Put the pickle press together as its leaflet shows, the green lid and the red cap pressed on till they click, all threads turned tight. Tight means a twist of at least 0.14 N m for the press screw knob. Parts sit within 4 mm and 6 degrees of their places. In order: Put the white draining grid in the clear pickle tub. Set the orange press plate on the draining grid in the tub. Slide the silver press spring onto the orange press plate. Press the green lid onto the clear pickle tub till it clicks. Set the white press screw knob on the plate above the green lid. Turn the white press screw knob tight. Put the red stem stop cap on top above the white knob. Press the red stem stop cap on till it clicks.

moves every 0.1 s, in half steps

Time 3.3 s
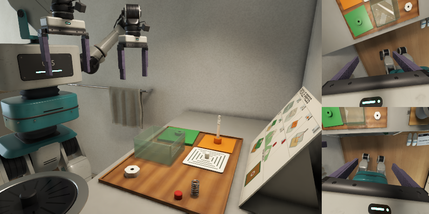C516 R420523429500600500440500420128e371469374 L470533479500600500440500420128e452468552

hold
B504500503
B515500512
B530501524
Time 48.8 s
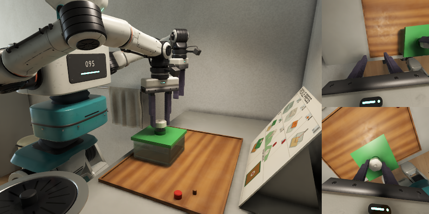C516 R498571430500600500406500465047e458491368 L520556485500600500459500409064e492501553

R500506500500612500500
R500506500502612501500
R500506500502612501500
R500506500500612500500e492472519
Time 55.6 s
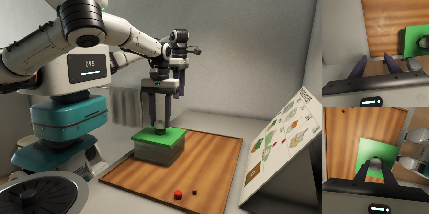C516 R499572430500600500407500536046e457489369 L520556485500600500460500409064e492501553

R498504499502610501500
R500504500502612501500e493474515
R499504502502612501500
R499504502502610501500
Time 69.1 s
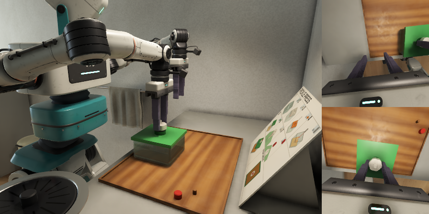C516 R499574430500600500455500411046e460499366 L520556485500600500459500409064e492501553

R500504500500610500500e495480503
R500504500500610503500
R500504500500612503500
R500504500500612500500
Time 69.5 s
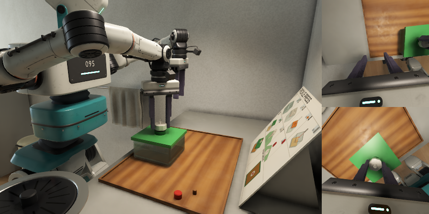C516 R499574430500600500401500484046e459495367 L520556485500600500460500409064e492501553

R498504499502610501500e494476508
R500504500502610501500
R500504500500612503500
R500504500502612501500
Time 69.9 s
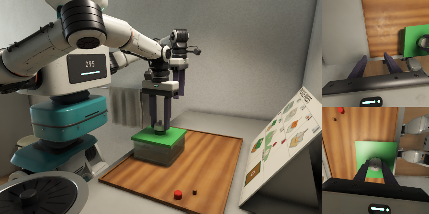C516 R499574430500600500416500554046e458490369 L520556485500600500460500409064e492501553

R500504500502610501500
R500504500502610501500
R500504500502612501500e492472516
R499504502502612501500
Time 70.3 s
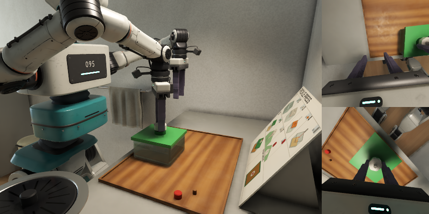C516 R499574430500600500484500599046e456485372 L520556485500600500459500409064e492501553

R499504502502610501500
R499504502502610501500
R499504502502612501500
R500504500500612500500
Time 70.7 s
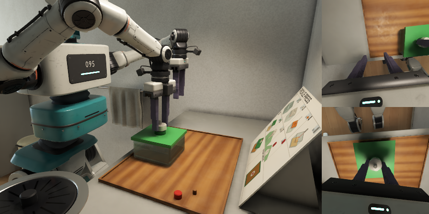C516 R499574430500600500562500578046e454479376 L520556485500600500459500409064e492501553

R500504500500610500500
R500504500500610500500
R500504500500604500514
R500504500500564500500
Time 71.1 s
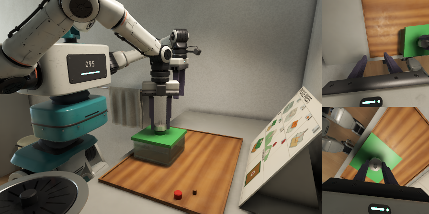C516 R499574430500600500600500498046e452474382 L520556485500600500459500409064e492501553

R500504500500522500500
R500504500500504500500
R499500502500492500500
R499498502500454500500
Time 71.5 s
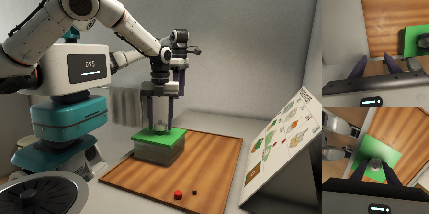C516 R499575430499600500599501488060e451473383 L520556485500600500459500409064e492501553

R500498500501414498500
R501498498501394498500e510520472
R500500500500390500500
R500500500500392500500
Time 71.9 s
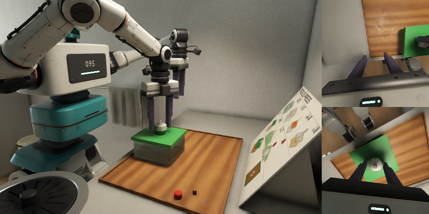C516 R498574430500600500581500559060e454478377 L520556485500600500459500409064e492501553

R500500500500392500500
R500500500501392498500
R502500501501392498500
R500500500500390500500
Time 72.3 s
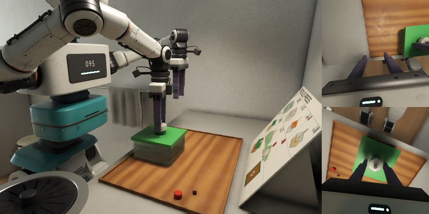C516 R498574430500600501513499599060e456484372 L520556485500600500459500409064e492501553

R500500500500390500500
R500500500500392500500e506520489
R500500500500392500500
R500500500501392498500
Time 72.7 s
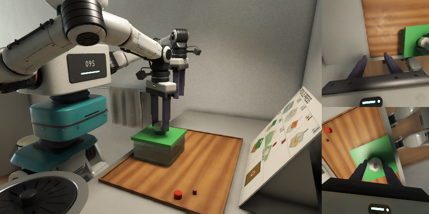C516 R499574430500600500436500577060e458489369 L520556485500600500459500409064e492501553

R500502500501392498500
R500500500500390500500
R500500500500390500500
R500500500500392500500e504516495
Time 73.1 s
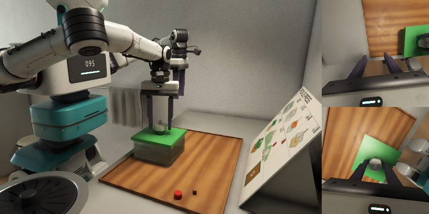C516 R499574430500600501400500505060e459495367 L520556485500600500459500409064e492501553

R500500500500392500500
R500500500500392500500
R500502500500392500500
R500500500501390498500
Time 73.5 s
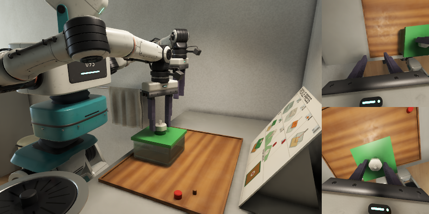C516 R499574430500600500428500431060e460499366 L520556485500600500459500409064e492501553

R500500500500398500500
R500500500500436500500
hold
hold
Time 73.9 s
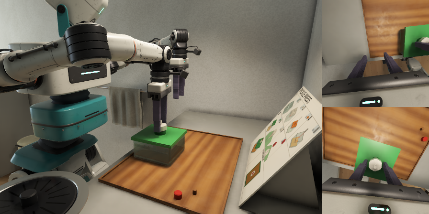C516 R499574430500600501469501405060e460502365 L520556485500600500459500409064e492501553

R500500500498500499460
R500500500500500500460
R500500500500500500460
R500500500500500500460
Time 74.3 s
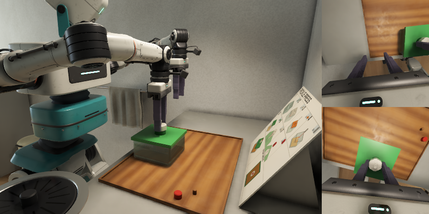C516 R499574430500600501469501405047e460502365 L520556485500600500459500409064e492501553

R500500500500500500490
R500500500500500500490
R500500500500500500490
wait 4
R500502500500546500500e497486503
R500504500500592500500
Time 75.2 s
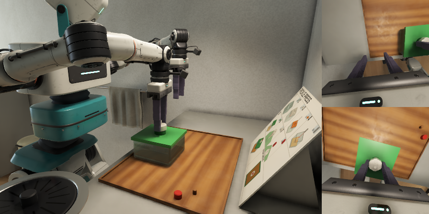C516 R499574430500600501465501406047e460500365 L520556485500600500459500409064e492501553

R500504500500608500500
R500504500499608502500
R500504500499608502500
R500504500500610500500e495480506
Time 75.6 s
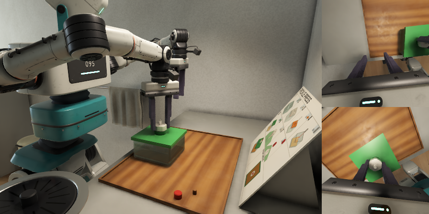C516 R499574430500600500408500460047e460497366 L520556485500600500459500409064e492501553

R498504499500610500500
R500504500499608502500
R500504500500608503500
R500504500502608501500e495476509
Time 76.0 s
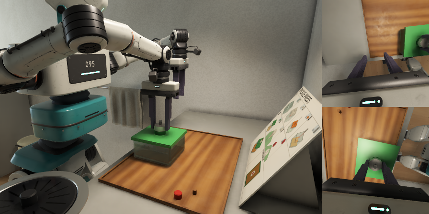C516 R499575430500600500413500549047e458493368 L520556485500600500459500409064e492501553

R500504500502608501500
R499504502500610503500
R500506500502610501500
R500508500502608501500
